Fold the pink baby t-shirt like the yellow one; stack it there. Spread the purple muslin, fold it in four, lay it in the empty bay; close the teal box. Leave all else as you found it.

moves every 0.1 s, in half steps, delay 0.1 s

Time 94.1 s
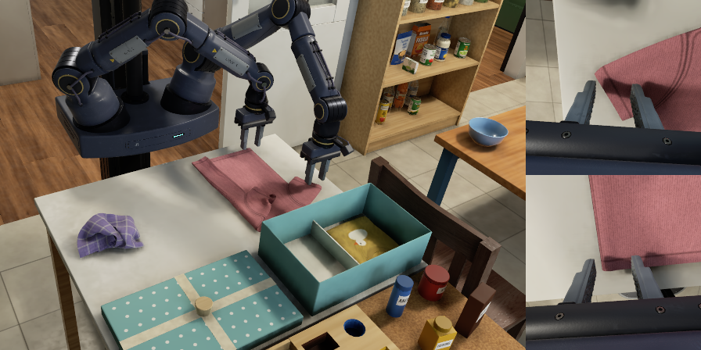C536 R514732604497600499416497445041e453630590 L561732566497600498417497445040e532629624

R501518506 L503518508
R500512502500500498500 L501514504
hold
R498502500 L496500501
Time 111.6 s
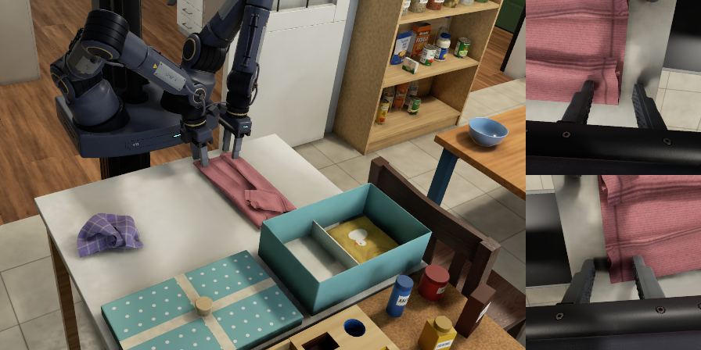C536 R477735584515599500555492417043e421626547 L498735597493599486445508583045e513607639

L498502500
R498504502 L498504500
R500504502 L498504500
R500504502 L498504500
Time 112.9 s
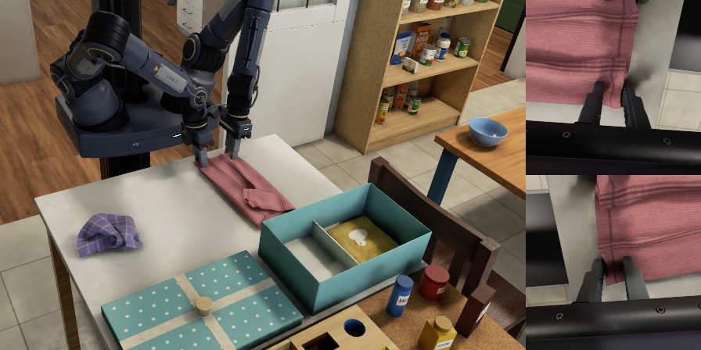C536 R477737583515599500555492417022e422627546 L498737596493599486445508583022e513608637

R501502494 L501502496
R501504496500500500494 L500502498500500500495
R501502496 L501502496
R501502496500500500495 L502502498500500500495
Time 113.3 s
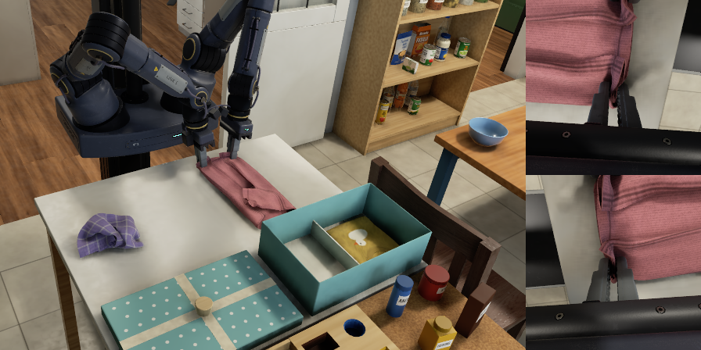C536 R478736582515599500555492417007e422627546 L499736595493599486446508583009e514608636

R503504494 L501504496
R501502494 L502502498
L504502498
R499504496
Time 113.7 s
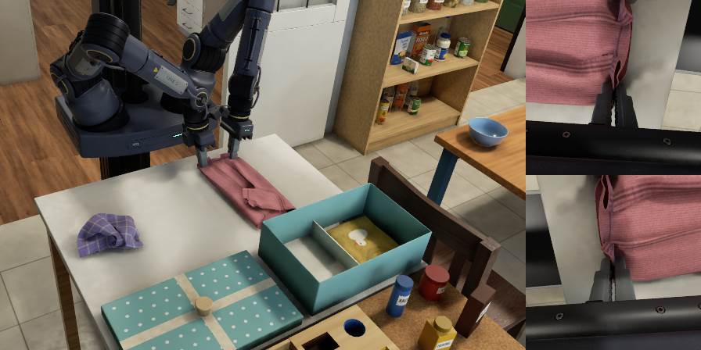C536 R479736581515599500555492417003e422628546 L500737594493599486445508583004e514609636

L500502500502500500490
hold
L500502500500500500500
hold
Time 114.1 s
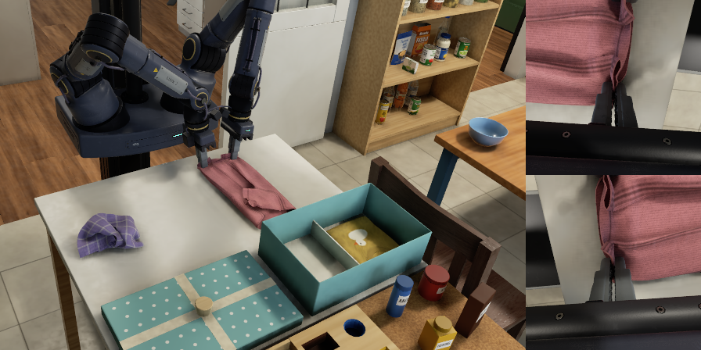C536 R479736581515599500555492417003e422628546 L500736594493599486445508583003e514609636

hold
R498492500502500500500 L498492502
R498480500502500502500 L498480502502500502500
R498472500502500502500 L498472502
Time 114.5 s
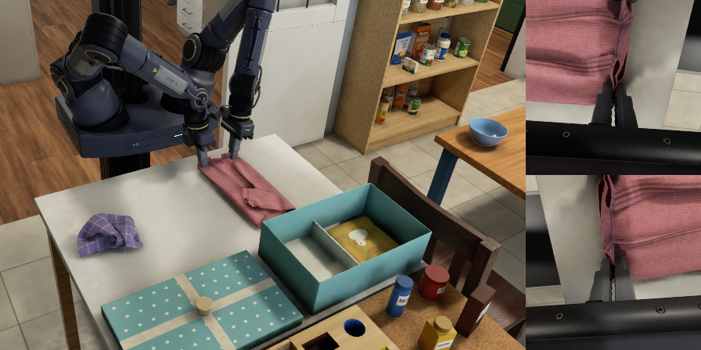C536 R479734581515599501555493417003e420627545 L500735594493599487445507583003e514608639

R500468500 L498466500502500502500
R500462498502500502500 L498462500
R500460498 L498460500502500500500
R500458498 L500458500502500502500
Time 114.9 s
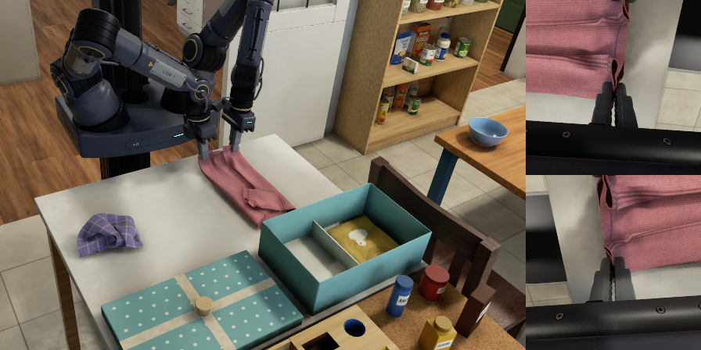C536 R479727580514599503555495417003e416625545 L500727594492599488445506583003e512606647

R500458500502500502500 L500458500502500502500
R500456500 L500458500502500502500
R500458498 L500458498502500502500
R500460498502500502500 L500458498502500502500
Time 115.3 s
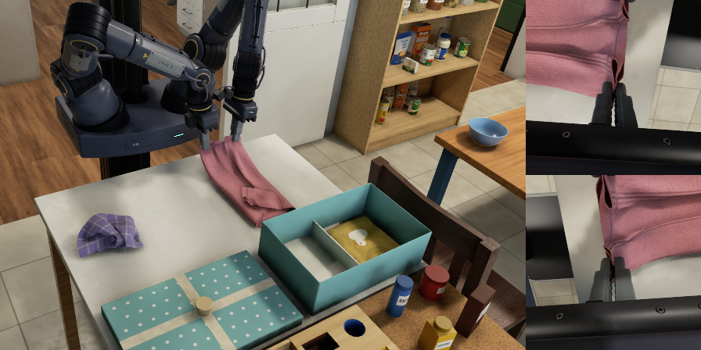C536 R479718580513599504555496417003e411621546 L500718594491599489445504583003e508603654

R502460498 L500458498
R501462496502500502500e485498496 L500462498502500502500
R502464498 L500464498504500501500
R502468498502500502500 L502468498
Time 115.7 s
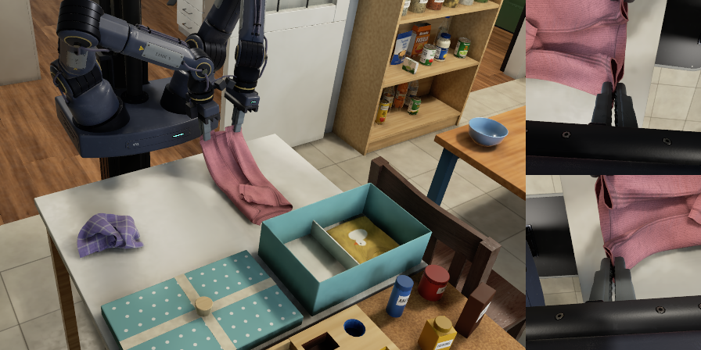C536 R480709579512599506555498416003e408620546 L501709593490599491445502583003e505602659

R500472498502500502500 L502472500
R500474498 L500476500502500502500
R500480498502500502500 L498480498
R500490498 L498488500
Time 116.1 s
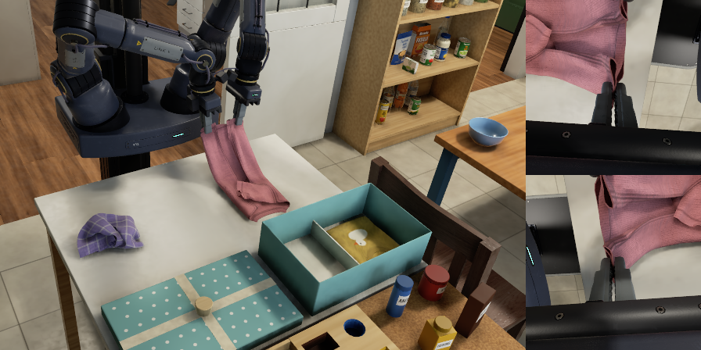C536 R481704578511599507555500416003e406619546 L501704592489599493445500583003e503601661

hold
R498498502
hold
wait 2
R503498494 L505498491502502502500
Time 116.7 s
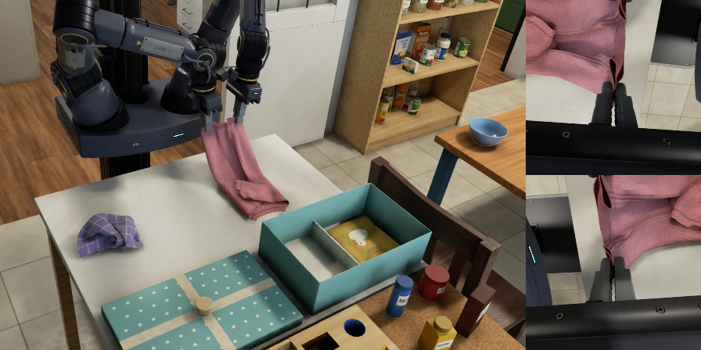C536 R481703578510599507555501416003e406619546 L501703593489599493445500583003e503601662

R510496485500500498500 L512496482
R515496476 L517494476
R517494474502500500500 L517494474
R519496473 L518496471502500502500
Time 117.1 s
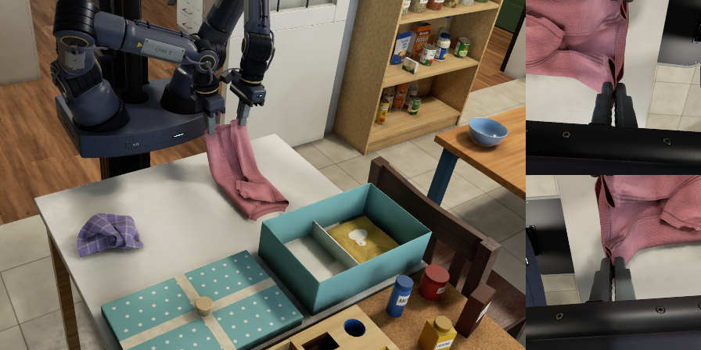C536 R484703574511599508555501416003e407621545 L504703588488599494445499584003e506602657

R520498471502500502500 L520496469
R522500467504500501500 L522500467502500502500
R522500465 L522502467504500501500
R522502465504500499500 L524504465504500501500
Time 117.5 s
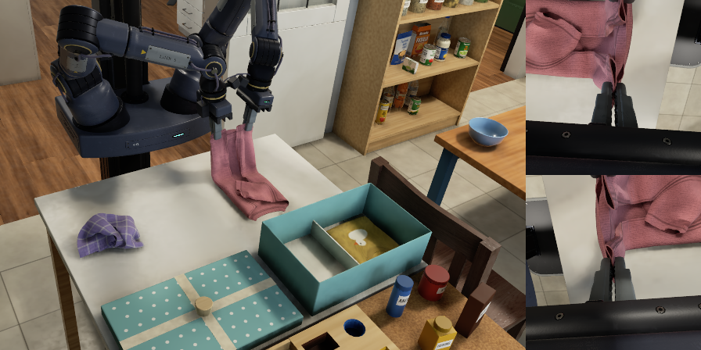C536 R489703566510599511555503417003e409624543 L510703580487599496445496584003e511605650

R522504467504500501500 L524504465504500503500
R524508467506500503500e520532481 L524506465504500503500
R524508467506500503500e522534481 L524508467504500503500
R524508465506500501500e522532485 L524508465504500503500
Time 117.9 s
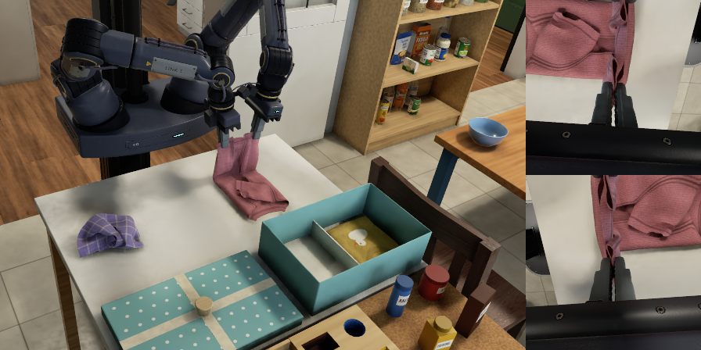C536 R494704559508598515555508417003e414630539 L515704572484599500446492583003e516609641

R524508465506500501500e523532489 L526508464507500505500
R524512465506502503500 L524512465507500505500
R524514467508500503500 L522514467507500505500
R522516469509500505500 L522516467507500505500
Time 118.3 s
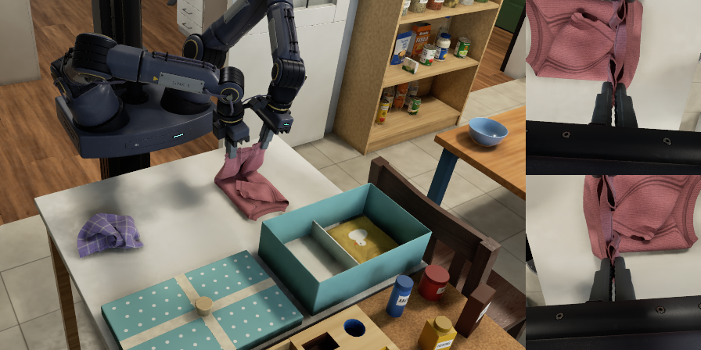C536 R500707551507598521554514417003e419637537 L521707564480598504446485583003e521615632

R522520467509500505500 L522520467509500505500
R522524469508500503500 L522522469509500505500
R518526471508500503500 L520524471509500505500
R517526474509502505500 L517528474509500505500
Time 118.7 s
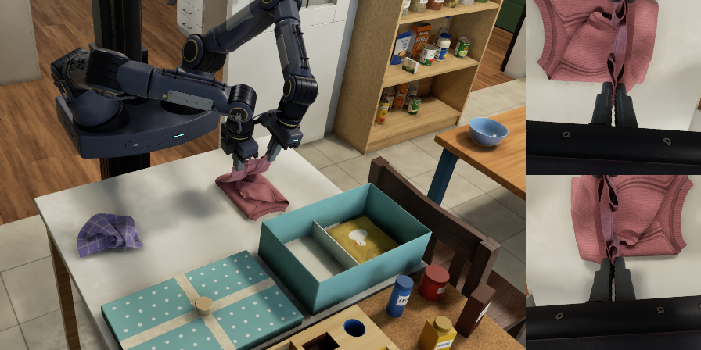C536 R505712543503596527554521419003e426646536 L526712557476596511447478582003e525624621

R515528478509502505500 L515528476507500505500
R516530480509500505500 L515530478507500505500
R514530482509500505500 L514532480509500505500
R512532482508500503500 L512532482509500507500
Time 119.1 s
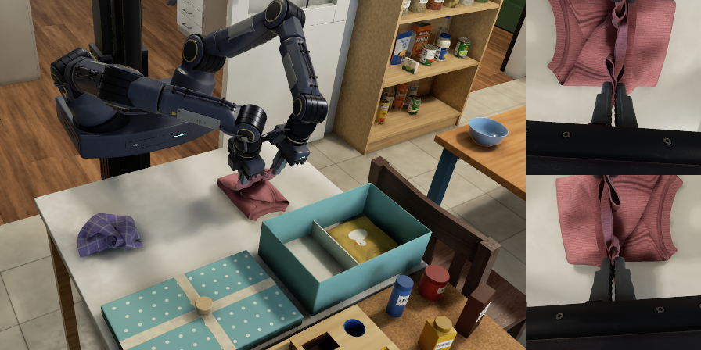C536 R509719539500594534552529420003e433655537 L530719552472595517448470580003e528633612

R510530485508500503500 L508530485507500505500
R507528489509500505500 L507528489507500505500
R505528491507500505500 L507528491507500505500
R505526493506500503500 L505526493506500503500
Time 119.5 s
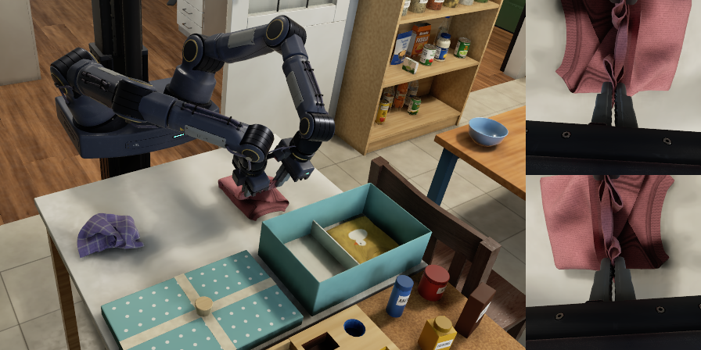C536 R511726535497592540551536422003e440664539 L532726549468592522449464578003e529643606

R505524495506500503500 L503524496506500503500
R501522496504500503500 L501522496506500503500
R500518498504500501500 L500518498504500503500
L498508498502500502500
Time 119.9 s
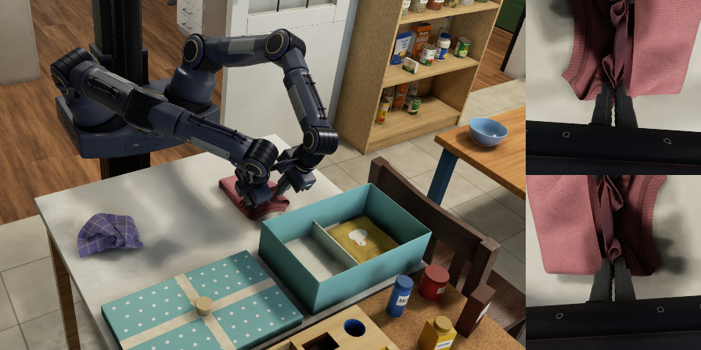C536 R512731534495590544551540424003e445671543 L533731548465590526450459577003e529649602

R496500502
R496498502 L498498502
hold
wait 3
R494498503
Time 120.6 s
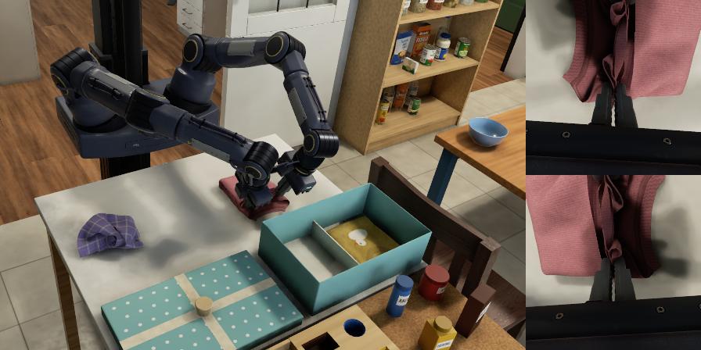C536 R512731534495590544551540424003e445671543 L533731548465590526450459576003e529649602

hold
hold
hold
R500498498 L501496496498498498500
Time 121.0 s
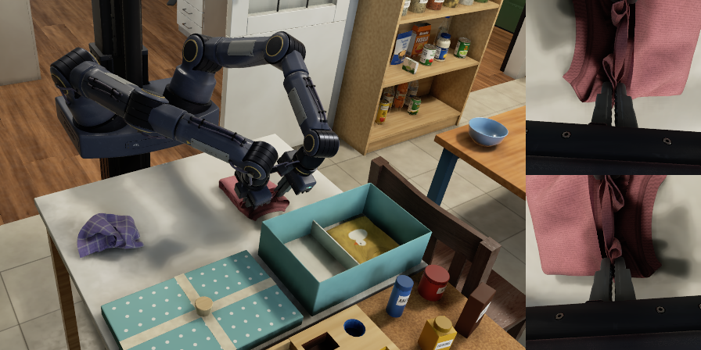C536 R512731534495590544551540424003e444671542 L533731548465590526450459576003e529649602

R503496494498502500511 L505496491496498497511
R503496494496502499500 L503496494
R499496496496500499521 L501496496498500498521
R501492494496500497500 L501494494496500497500
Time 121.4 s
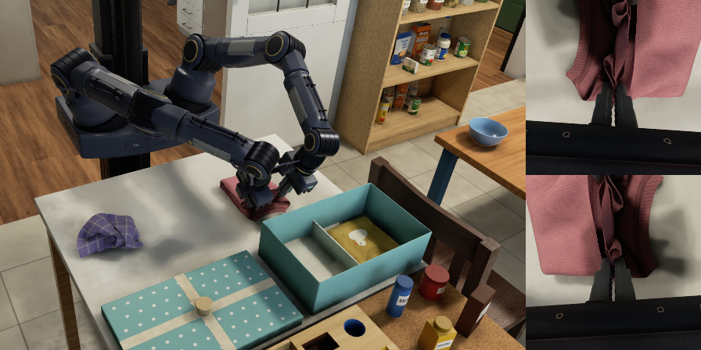C536 R513731533496591542550538423003e446671544 L534731546466591524449461577011e529649602

R503490492493500495525 L505490489491500493510
R506488485489500491500 L508486485487500492500
R510486481485500490500 L512484480485500490500
R513480476482500488500 L515480478482500488500
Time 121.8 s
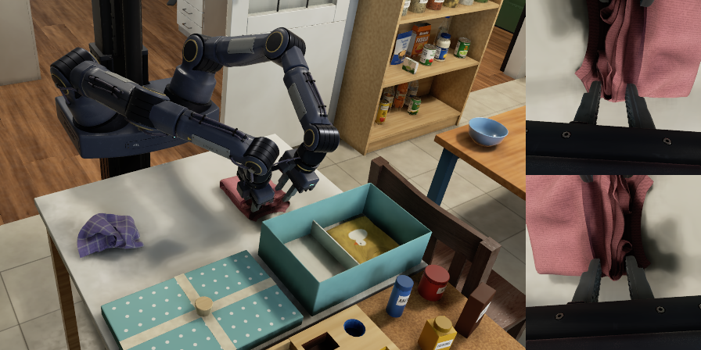C536 R515729530500593536552531420028e444667542 L536729543471594517447470580028e529645604

R513476478480500486500 L515476476480500486500
R512468480478500485500 L512468480478500485500
R506462485478502487500 L506462487480500486500
R495462491487512492500e472466483 L505468493487500490500
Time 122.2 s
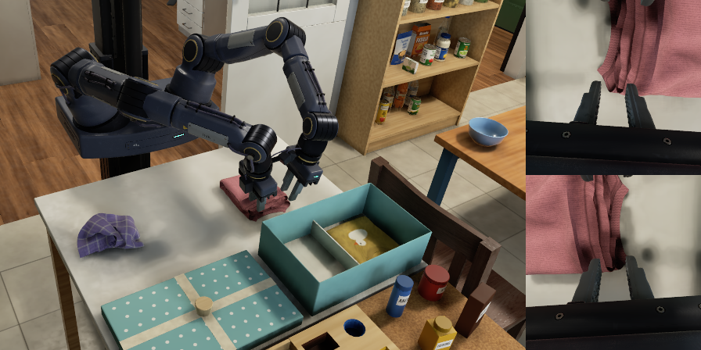C536 R518723525510597521554513417028e438658540 L539723538481598502445488583028e528637609

R483468492496522499503 L502478500495500495503
R473470493499526504500 L499482504499500496500
R467470496499526504504 L497480508499500496505
R461468497501528504500 L493478511498500496500
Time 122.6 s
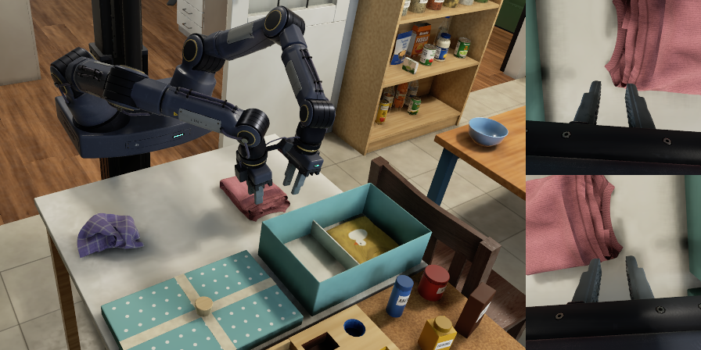C536 R515716523512598515540509409028e431651537 L540718538485599498445494583028e527634611

R453468498501530504504 L488480514498500496506
R447470497499530504500 L486480516499500496500
R441472498499530504500 L482482518499500496500
R435474498501530504500 L479484521499500496500
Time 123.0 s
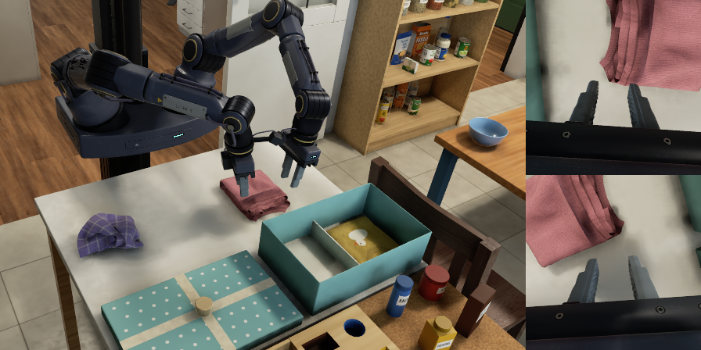C536 R505710522513599511518509402035e420641535 L538714541488599497445496583034e525628615

R427474499501530504503 L475486525497500494503
R421476498501530506500 L469488528
R415476499499532506500 L466492533499500496500
R413478501499532504500e427458509 L466494533499500494500
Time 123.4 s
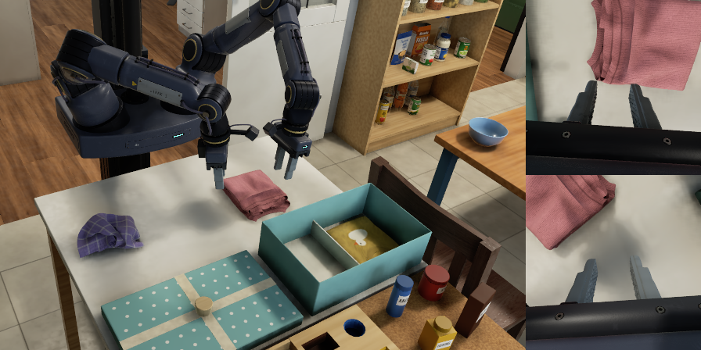C536 R489705522511599509495509401038e405630537 L532712547491600496445499583037e522621621

R410480504501532504503 L462498533499500494503
R408484504501530506500 L460500533499500496500
R408486504501530506500 L460504535499500496500
R408486506501532504500 L462506533498500496500
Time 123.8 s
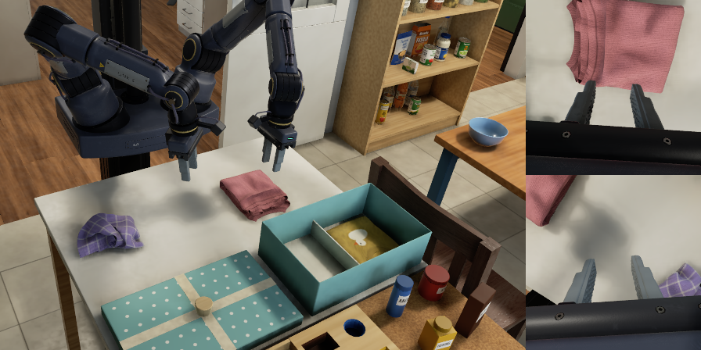C536 R469701522510599505471508405041e389620542 L524712554496600495444502583040e518615626

R406488506499532506503 L460508533498500496504
R408490508499532506500 L462510531499500496500
R414490509501530504500 L465512529499500496500
R416492509501530504500 L467516526499500496500
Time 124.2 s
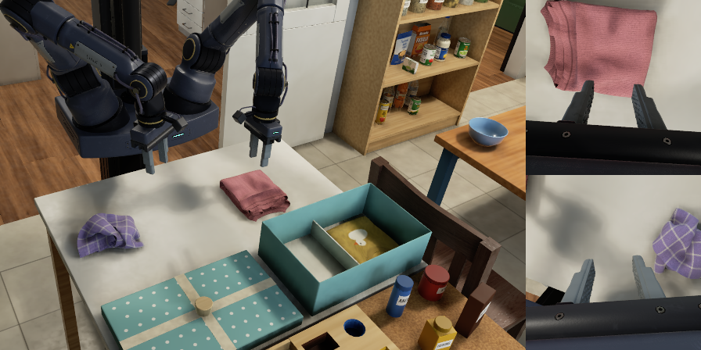C536 R449699524507600503448506415044e376612552 L516714560499600494445504583044e515612630

R423494510499530506503 L469516524499500494503
R429496511499530506500 L472516520
R433496513501528504500 L476516517498500496500
R437496512501528504500 L480516515498500496500
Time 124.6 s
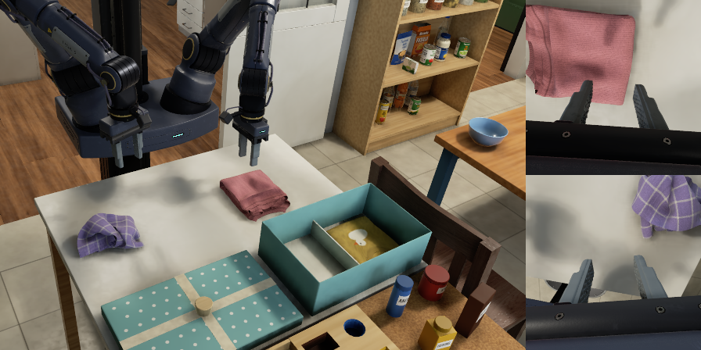C536 R433698526504600501430504429047e368606563 L509718565502600493445507583047e512610630

R443496513499528504503 L483516512499500496503
R451498512499526506500 L487514510499500496500
R459498511501524504500 L489512507
R475498507500516502500
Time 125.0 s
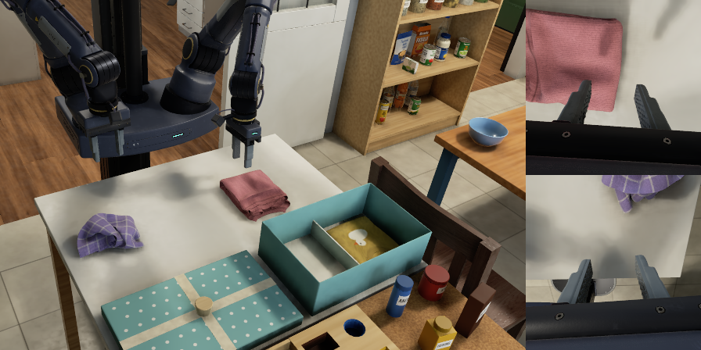C536 R421697528501600500417501444050e364603571 L506722567505600492445509583050e511609628

L498502502
hold
hold
L498498502
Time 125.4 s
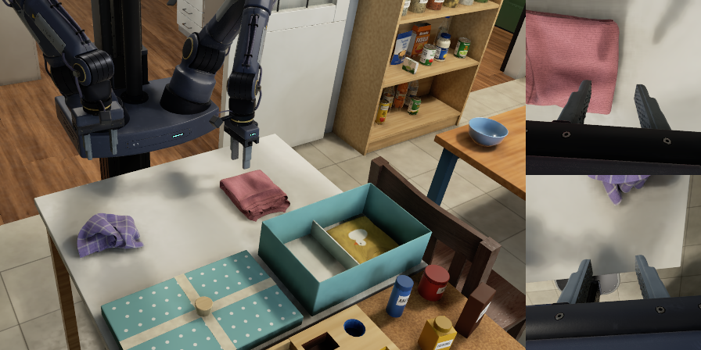C536 R419697528501600500414501448050e364603572 L506723568505600492445509583050e511610628

hold
hold
R502498502
hold
L500498502
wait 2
L500512502
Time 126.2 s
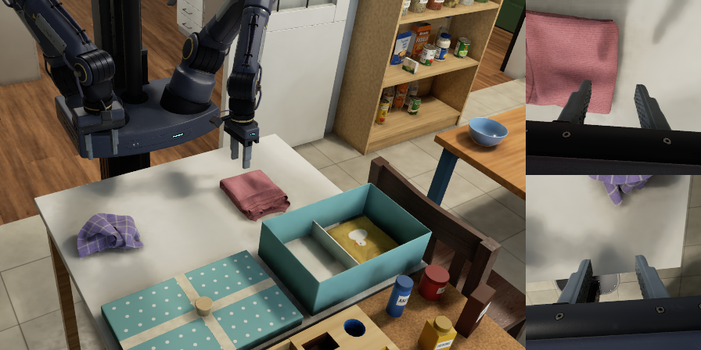C536 R419697528501600500414501448050e364603572 L506722568505600492445509583050e511609628

L500524502
L500534502
L502536500500502498500
L502536500
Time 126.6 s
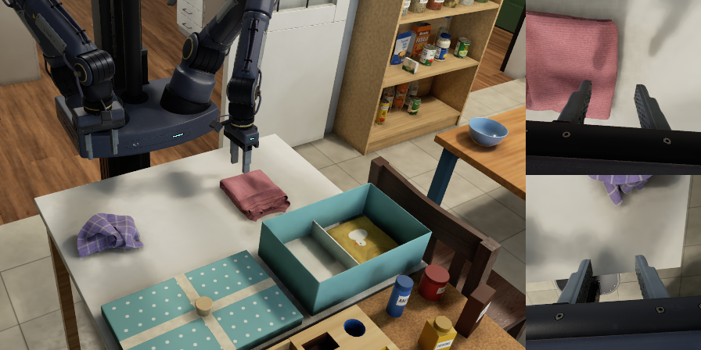C536 R419697528501600500414501448050e364603572 L506728568505600492445509583050e511612623

L500530502
L500522502
L500514502
L500508502
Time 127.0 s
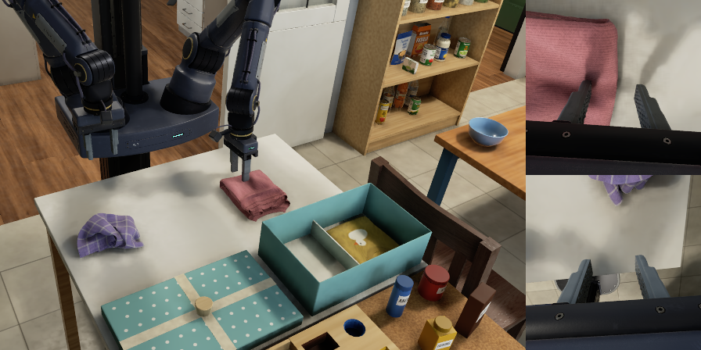C536 R419697528501600500414501448050e364603572 L506734567506600492446510583050e512614619

hold
hold
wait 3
L502498500
hold
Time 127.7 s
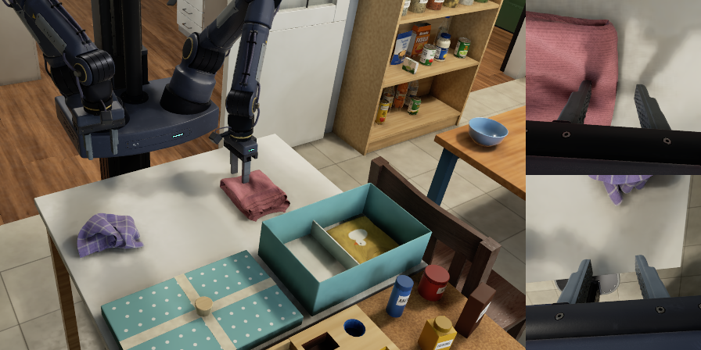C536 R419697528501600500414501448050e364603572 L506735567506600492446510583050e512614619

hold
L498500502
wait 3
L500502502
hold
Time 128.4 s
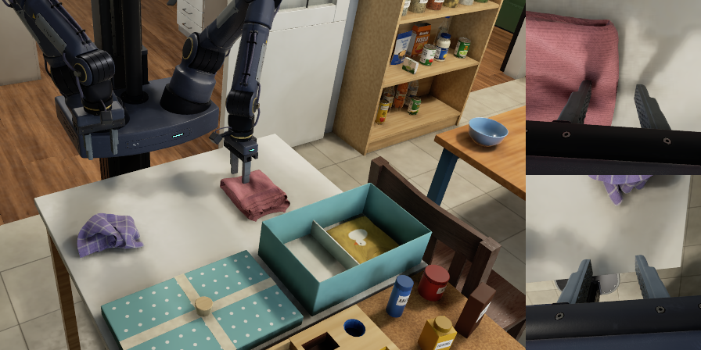C536 R419697528501600500414501448050e364603572 L506735567506600492446510583050e512615619

L500504502
L500504500
L500504500
L500504502
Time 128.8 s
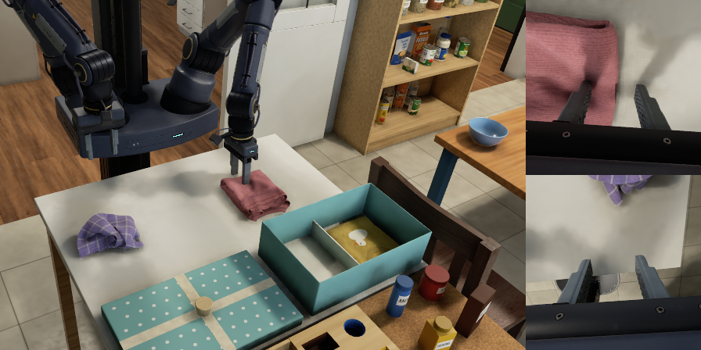C536 R419697528501600500414501448050e364603572 L506736567506600492446510583050e512615618

hold
L500502502500500500492
L500502500
L502502498500500502483
L504500498
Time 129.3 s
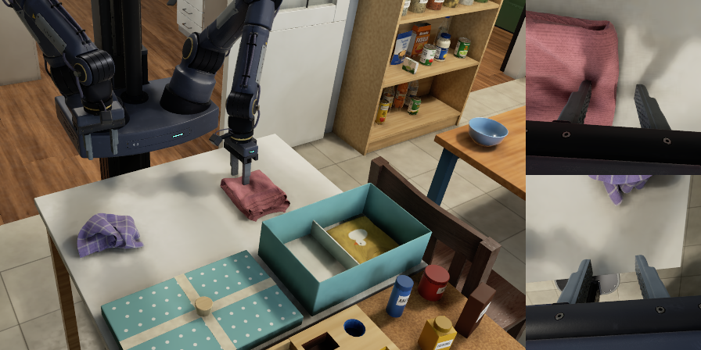C536 R419697528501600500414501448050e364603572 L506736567506599492446510583048e512615618

L502502498502500500484
L502502498
L502502498500500500492
L504502498
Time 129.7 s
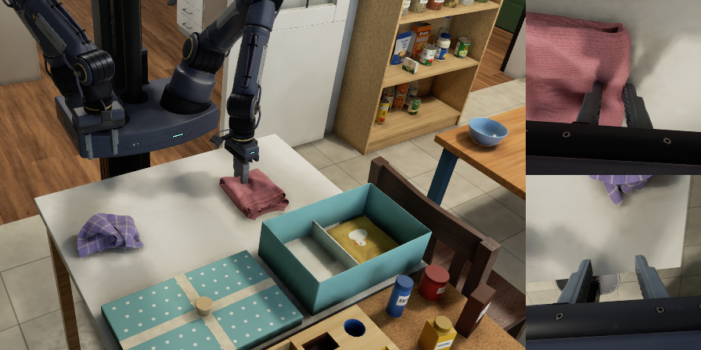C536 R419697528501600500414501448050e364603572 L507736566506599492446510583018e512616618

L504504498500500502491
L503504496
L504502498
L503502496
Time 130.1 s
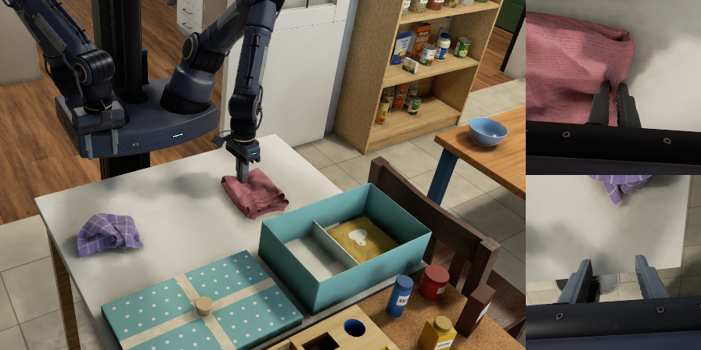C536 R419697528501600500414501448050e364603572 L508736565505600492446510583008e513616618

L503504496
L504504498
L502502498
hold
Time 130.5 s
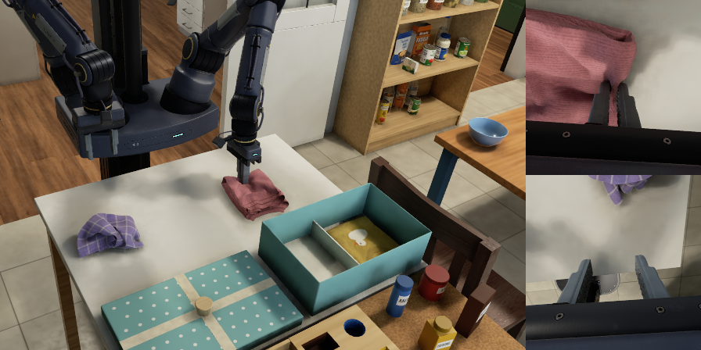C536 R419697528501600500414501448050e364603572 L509736564505600492446510583008e514617617

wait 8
L500500502
hold
L500496500502500500500
L500492500
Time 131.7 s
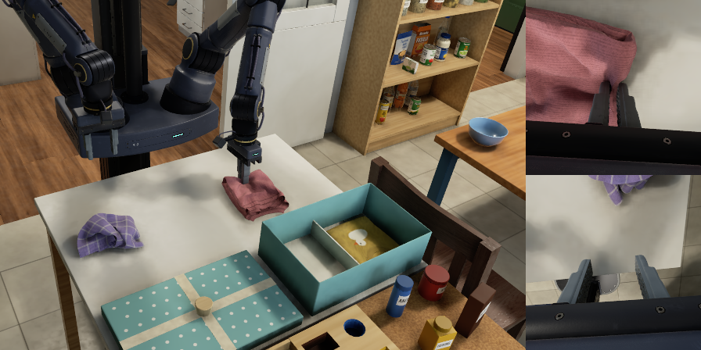C536 R419697528501600500414501448050e364603572 L509736564505600493445509583008e514617617

L500488500500500500495
L500484500
L500480500
L502476498
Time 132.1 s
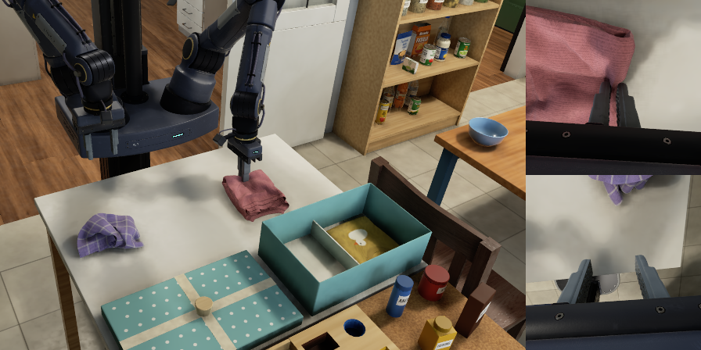C536 R419697528501600500414501448050e364603572 L509732563505600493445509583005e513615619

L504474498
L503472496
L502482498
hold
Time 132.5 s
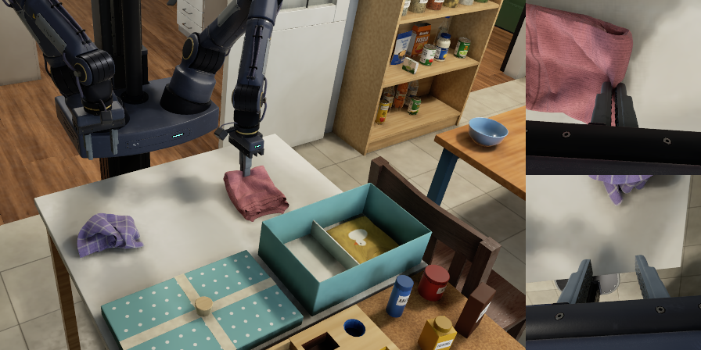C536 R419697528501600500414501448050e364603572 L509727562505600493445509583004e513614622

hold
hold
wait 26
L500488500
L502476498
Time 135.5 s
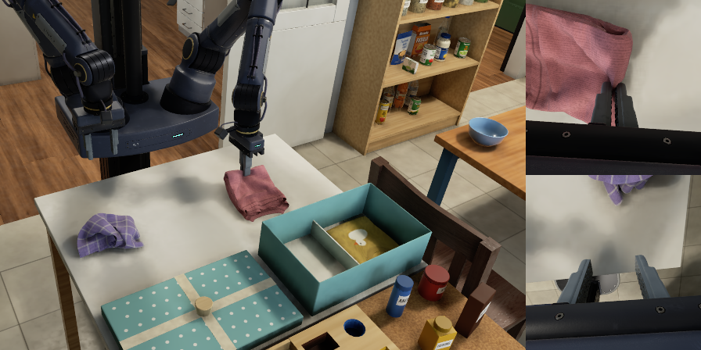C536 R419697528501600500414501448050e364603572 L510727562505600493445509583004e513614622

L503468496
L505466493
L505464491
L505464491
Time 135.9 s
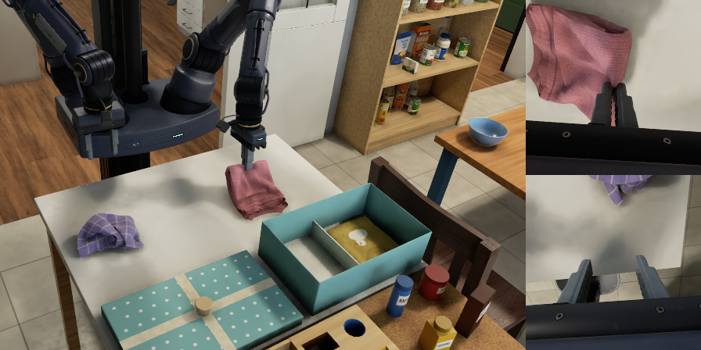C536 R419697528501600500414501448050e364603572 L511720561505600493445509583004e513612626

L507460491
L507460489
L508458487
L508458487
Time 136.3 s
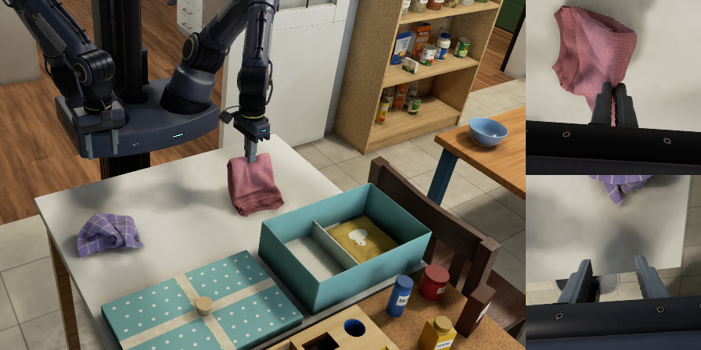C536 R419697528501600500414501448050e364603572 L512711558505600493445509583004e512610628

L510456485
L510458485
L510460485
L512460482
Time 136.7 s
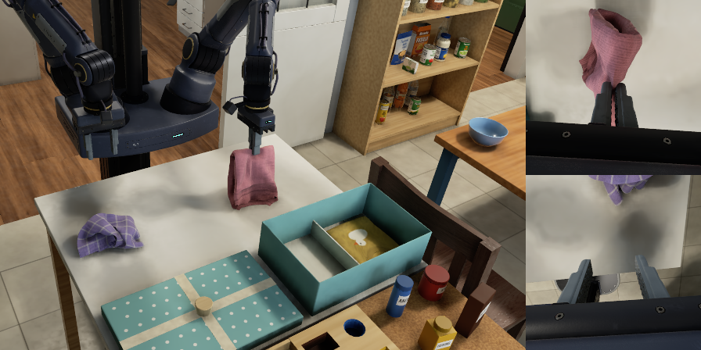C536 R419697528501600500414501448050e364603572 L515702554505600493445509583004e511610629

L512460482
L512464482
L512466482
L512468482
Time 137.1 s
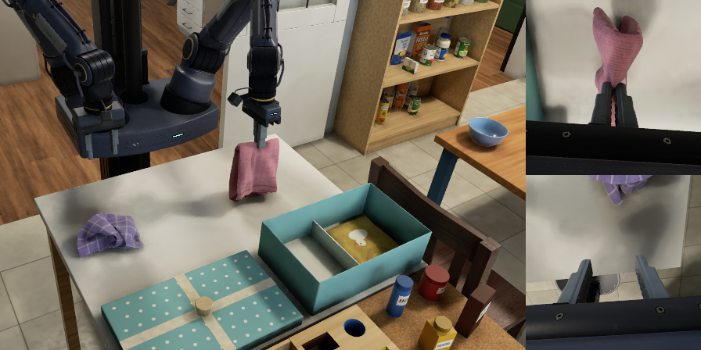C536 R419697528501600500414501448050e364603572 L517694550505600493445509583004e511610628

L512472482
L512474480498498500500
L514476482498490500500
L514480484498482500500
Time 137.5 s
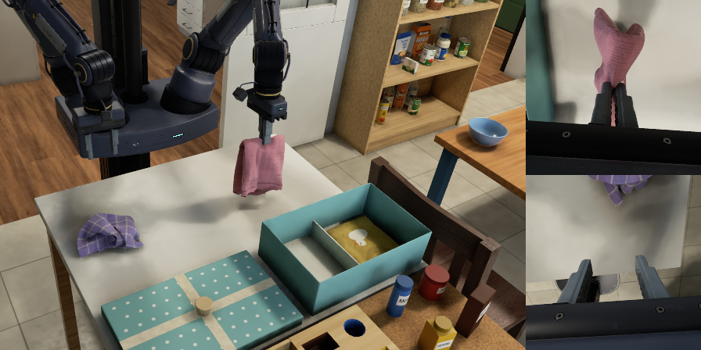C536 R419697528501600500414501448050e364603572 L520689546505600492443509582004e511611626

L514484486498480500500
L515486488498478500500
L517488490498476502500
L517490490498474502500
